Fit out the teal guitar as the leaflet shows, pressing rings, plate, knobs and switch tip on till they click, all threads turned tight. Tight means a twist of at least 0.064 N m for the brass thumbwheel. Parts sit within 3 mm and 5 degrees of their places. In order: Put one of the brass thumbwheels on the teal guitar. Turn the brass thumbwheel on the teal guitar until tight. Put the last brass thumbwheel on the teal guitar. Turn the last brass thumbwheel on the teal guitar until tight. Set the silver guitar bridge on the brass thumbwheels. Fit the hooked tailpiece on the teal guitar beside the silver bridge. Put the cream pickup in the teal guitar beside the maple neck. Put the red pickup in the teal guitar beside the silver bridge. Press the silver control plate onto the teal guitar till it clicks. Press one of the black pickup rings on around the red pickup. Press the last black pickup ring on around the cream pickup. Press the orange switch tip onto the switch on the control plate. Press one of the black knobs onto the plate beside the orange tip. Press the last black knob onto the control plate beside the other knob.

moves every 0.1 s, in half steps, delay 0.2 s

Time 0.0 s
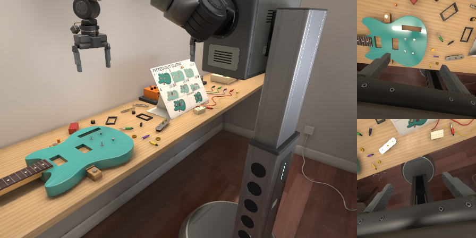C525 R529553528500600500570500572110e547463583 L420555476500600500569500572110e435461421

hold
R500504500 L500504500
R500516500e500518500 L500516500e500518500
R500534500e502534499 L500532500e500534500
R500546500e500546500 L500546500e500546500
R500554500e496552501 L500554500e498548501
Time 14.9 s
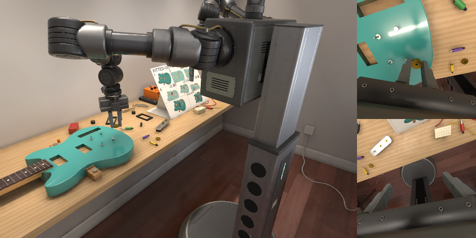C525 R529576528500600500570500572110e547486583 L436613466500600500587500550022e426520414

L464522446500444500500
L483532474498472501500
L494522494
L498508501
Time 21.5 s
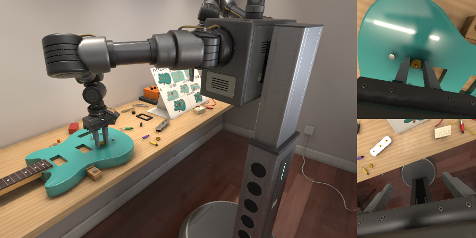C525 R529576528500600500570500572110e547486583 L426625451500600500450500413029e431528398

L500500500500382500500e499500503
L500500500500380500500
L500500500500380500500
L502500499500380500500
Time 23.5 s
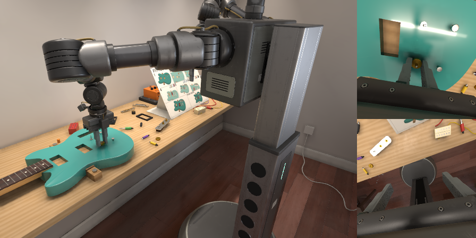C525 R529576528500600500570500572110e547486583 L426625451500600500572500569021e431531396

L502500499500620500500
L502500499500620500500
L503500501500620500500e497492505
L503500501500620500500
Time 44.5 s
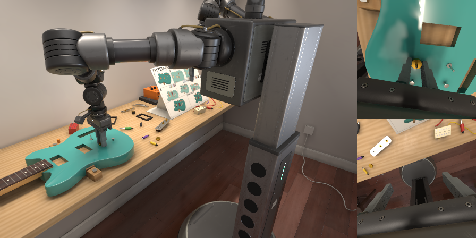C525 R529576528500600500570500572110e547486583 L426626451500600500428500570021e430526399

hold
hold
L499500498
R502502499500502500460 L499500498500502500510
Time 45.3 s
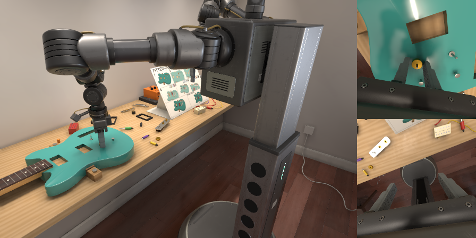C525 R529579528500600500573500569086e546486582 L426626451500600500460500592031e430526399

R511590503500544500473 L507428508
R513594502500546500500 L513408515
R513592502501544502500 L522400524
R513586502501542502500 L530400535e498442521
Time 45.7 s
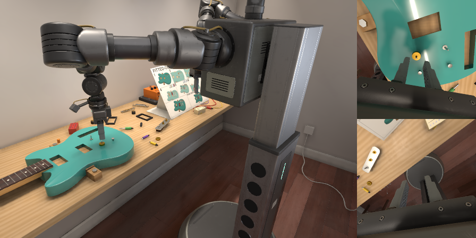C525 R531596528501600500590500544037e540498582 L427615452500600500460500592031e431522397

R511566501500532500500 L535402539e499426532
R507544502500522500500 L537404543e503416537
R504522501 L538404542e508416537
R502506499 L538406541e514414538
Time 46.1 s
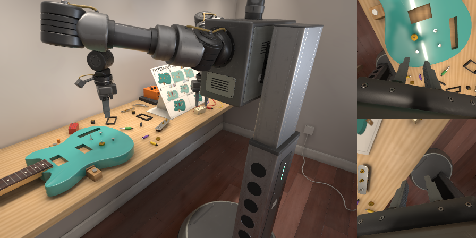C525 R534613528501600500598499519037e536515582 L433593459500600500460500592031e431510400

L537408539e518420536
L535414537e523422533
L527432531e525432526
L517454522e520454517
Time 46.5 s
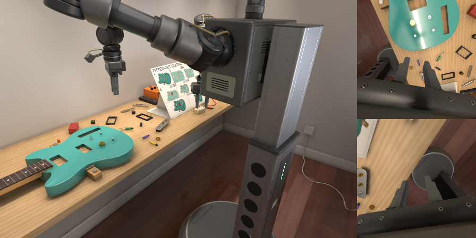C525 R534614528500600500599500516037e535518582 L441573468500600500460500592031e434492408

L510476512
hold
hold
hold
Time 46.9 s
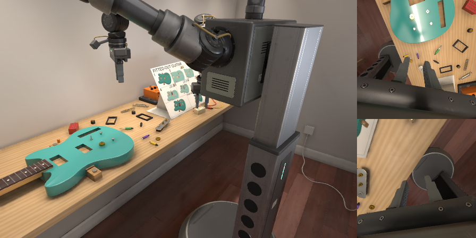C525 R534614528500600500599500516037e535518582 L445565472500600500460500592031e438481412

L500500500
B501500506
B504500516
B506500527
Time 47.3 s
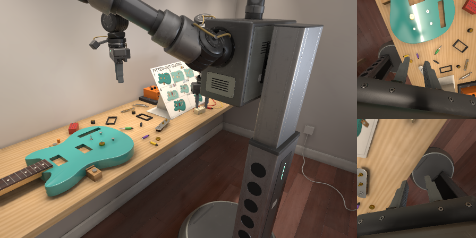C525 R534614528500600500599500516037e535518582 L445565472500600500460500592031e438482412

L497502497 B508500538
R497500499 B510500548
B513501557
R499500498 B514501563
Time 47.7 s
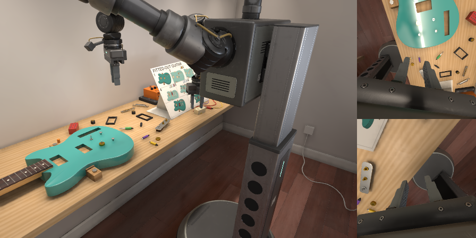C525 R526614526500600500597500525037e525518580 L442565461500600500452500588031e441482403

L499500498 B515501567
B516501573
B517501575
B517501577
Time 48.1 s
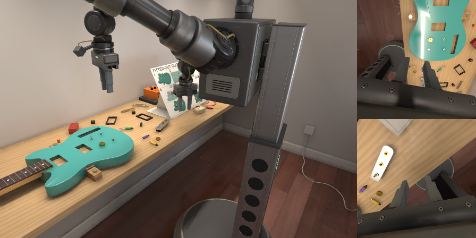C525 R510614518500600500590500544037e499518572 L441565438500600500435500576031e450482382

B517501577
B517501576
B516501571
B514501566
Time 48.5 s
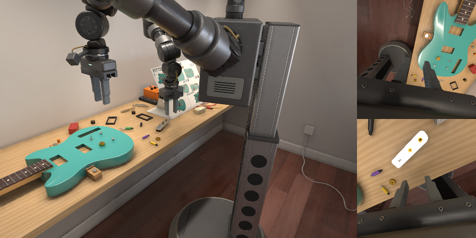C525 R493614505500600500577500564037e470518555 L445565411500600500419500559031e468482359

B513501558
B511501550
B509501541
B507501532
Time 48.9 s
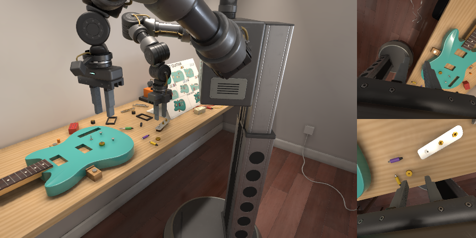C525 R482614492500600500563500578037e449518535 L454565390500600500409500542031e487482343

B505501521
L499498503 B502500510
L497498505
R501500504
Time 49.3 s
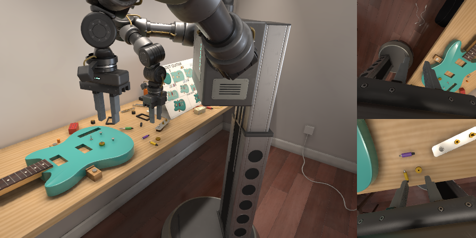C525 R478614485500600500556500583037e440518524 L458565381500600500406500534031e497482336

hold
hold
hold
R509508501
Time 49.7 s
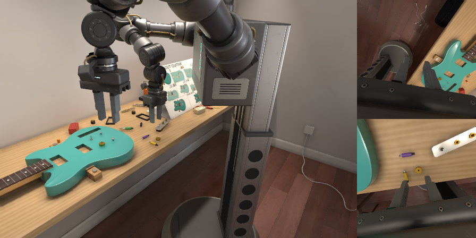C525 R478614486500600500556500583037e440518523 L458565382500600500406500534031e497482336

R518520503
R515542502
R504556501
R500554500
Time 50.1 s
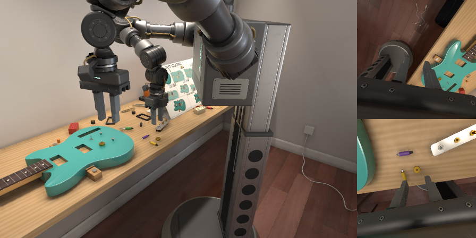C525 R480617486500600500556500583037e440520522 L458565382500600500406500534031e497482336

R498538501
R500518500
hold
hold
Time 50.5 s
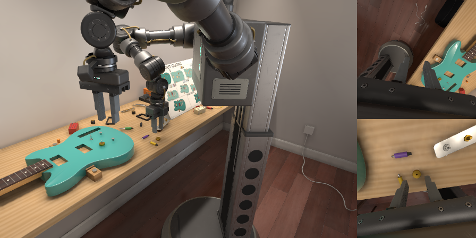C525 R480628486500600500556500583037e440531521 L458565382500600500406500534031e497482336

R500500500
R500504500
R501516502
R501528502
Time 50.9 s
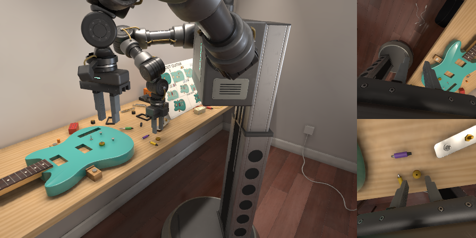C525 R480628486500600500556500583037e440532522 L458565382500600500406500534031e497482336

R501536502
R500538500
R502534499
R500528500
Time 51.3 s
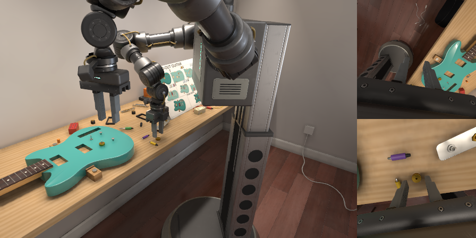C525 R481634486500600500556500583037e440537522 L458565382500600500406500534031e497482336

R501516502
hold
R500500500
R500500500498500501481
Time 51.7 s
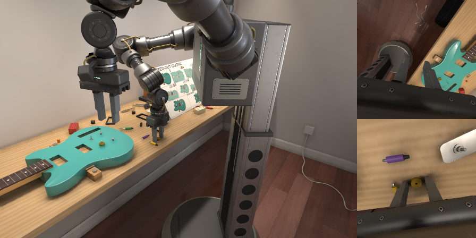C525 R481639486500600500556500583037e441542523 L458565382500600500406500534031e497482336

hold
hold
hold
hold
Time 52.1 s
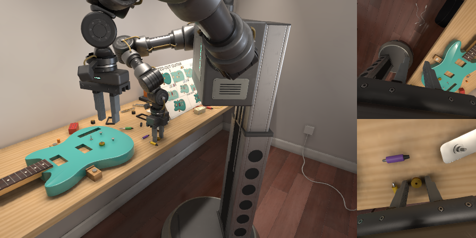C525 R481639486500600500556501583030e441543523 L458565382500600500406500534031e497482336

hold
hold
hold
R500476500
R500450500
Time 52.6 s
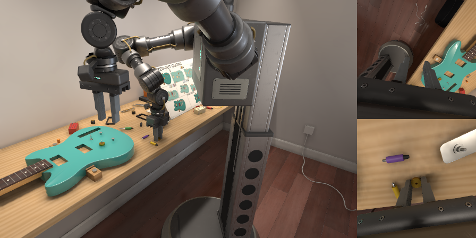C525 R481639486500600500556501583021e441543523 L458565382500600500406500534031e497482336

R496422499e495422491
R488406495e494402495
R462412487502502499500
R432430477502506499500
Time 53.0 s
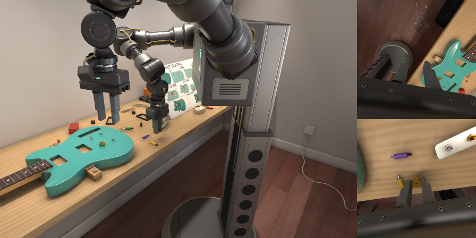C525 R480626486499600499556501583021e440533522 L458565382500600500406500534031e497482336

R408460468500508500500
R396486463500508500500
R394500462500508500500
R391500461500508500500
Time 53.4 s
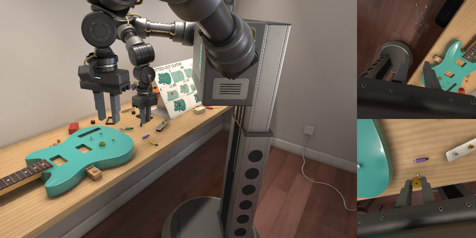C525 R464614480500600500559500581021e439517527 L458565382500600500406500534031e497482336

R394500462498508501500
R394500464499508503500
R392502465501508502500
R394502462501508502500
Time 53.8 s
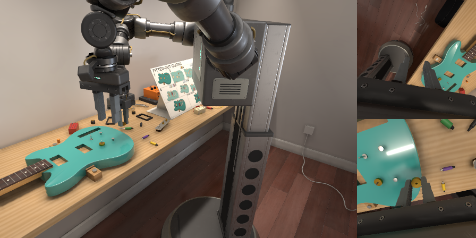C525 R441614472500600500564500577021e439517527 L458565382500600500406500534031e497482336

R396502461499508503500
R403506465499508503500
R434522477501506502500
R467534487
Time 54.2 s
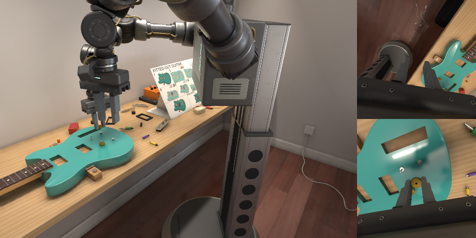C525 R418614464500600500569500573021e441519517 L458565382500600500406500534031e497482336

R488528495
hold
hold
hold
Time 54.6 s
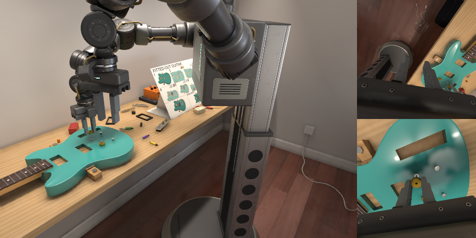C525 R411619462500600500570500571021e443524509 L458565382500600500406500534031e497482336

R500508500
R501518502
R501524502
R500522500
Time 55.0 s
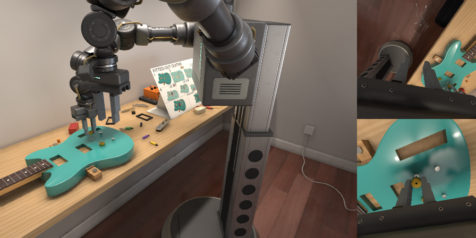C525 R412620462500600500570500571021e443525509 L458565382500600500406500534031e497482336

R500518500
R500514500
R500508500
hold
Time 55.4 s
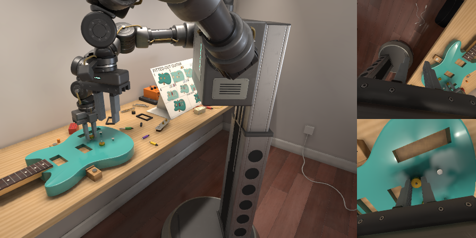C525 R412625462500600500570500571021e443528508 L458565382500600500406500534031e497482336

hold
R502500499498550501500
R502500499498598501500
R502500499499616498500
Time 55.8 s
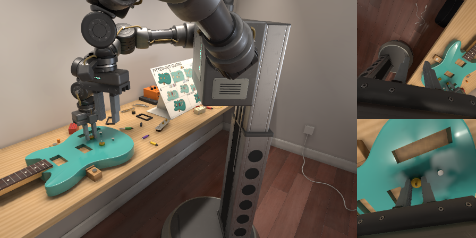C525 R411626462499600500573500568021e443529508 L458565382500600500406500534031e497482336

R502500499499618498500
R503500501500618500500e502514506
R503500501500620500500e501502504
R503500501500618500500e500496500
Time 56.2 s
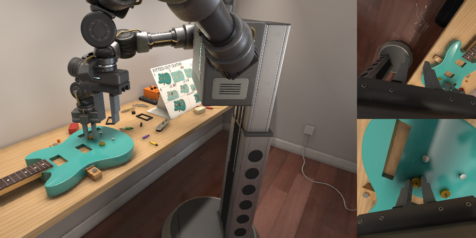C525 R411626462500600500599500490021e443534509 L458565382500600500406500534031e497482336

R503500501500618500500e500500500
R504500501500618500500e500502500
R504500501500620500500e500502500
R504500499500620500500e502500499
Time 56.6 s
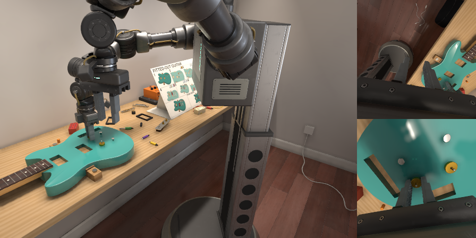C525 R411626462500600500555500417021e443534509 L458565382500600500406500534031e497482336

R504500499500618500500e502500499
R504500499500618500500e502498499
R504500499499618498500e503500501
R504500499499618498500e499504498
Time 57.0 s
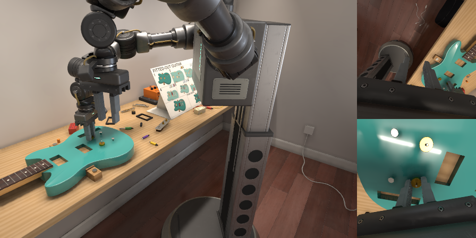C525 R411626462500600501470500405021e443534509 L458565382500600500406500534031e497482336

R504500499500618500500e500502500
R504500499500618500500e501498502
R503500497498618501500e499498503
R503500497500618500500e502502499
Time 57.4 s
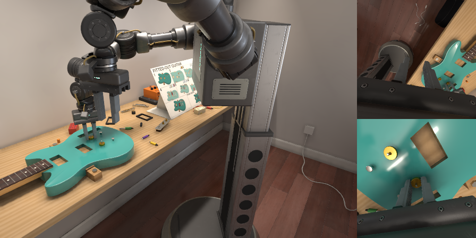C525 R411626463500600501407500462021e443535509 L458565382500600500406500534031e497482336

R503500497500620500500e502502499
R503500497498618501500e497500503
R501500497498618501500e499496504
R501500497497618499500
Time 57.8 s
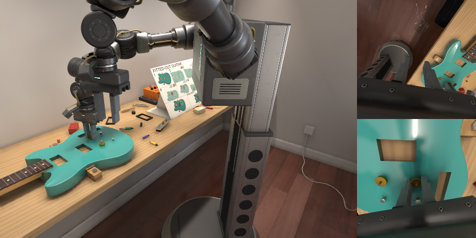C525 R411626463500600501412500548021e443535509 L458565382500600500406500534031e497482336

R501500497497610499500
R501500497500570500500
R501500497500526500500
hold
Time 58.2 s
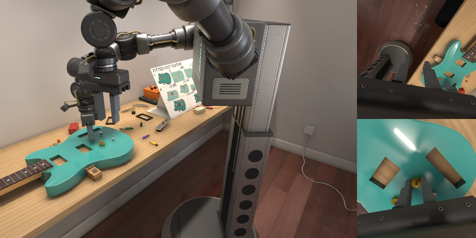C525 R412626462500600500474500597021e443537510 L458565382500600500406500534031e497482336

hold
R501500497498498501508
hold
hold
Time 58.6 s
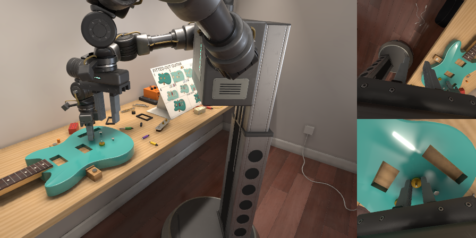C525 R412626462500600500480500598021e443537510 L458565382500600500406500534031e497482336

hold
R499498503500492500500
R499498503500452500500e496482495
R501500502500408500500
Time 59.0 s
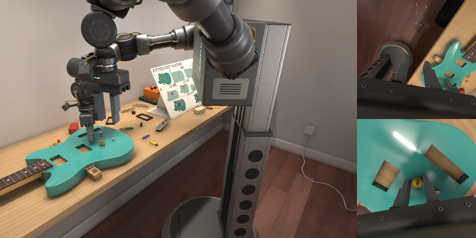C525 R412626462500600500478500598029e443537510 L458565382500600500406500534031e497482336

R500500500500388500500
R500498500500386500500
R500498500500386500500
R502500499500384500500e500466487
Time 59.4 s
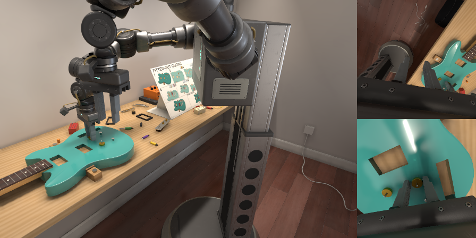C525 R412626462500600500423500564029e443533509 L458565382500600500406500534031e497482336

R500500500500384500500e500474487
R501498502500384500500e501490497
R500500500500384500500e499500496
R501502502500386500500e499500498
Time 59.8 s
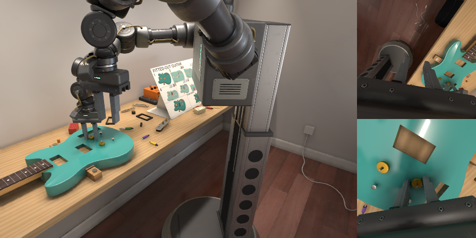C525 R412626462500600500401500483029e443528507 L458565382500600500406500534031e497482336

R500500500500386500500e502502499
R500498500501386502500e500498500
R500500500500384500500e501498497
R500500500500384500500e499498498
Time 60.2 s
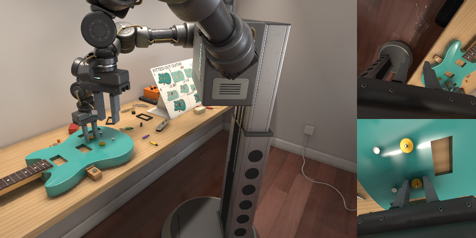C525 R412626462500600500448500414029e443528507 L458565382500600500406500534031e497482336

R500500500500384500500e500502500
R500498500500384500500e501502502
R501500502500386500500e499500503
R500500500500386500500e498500501
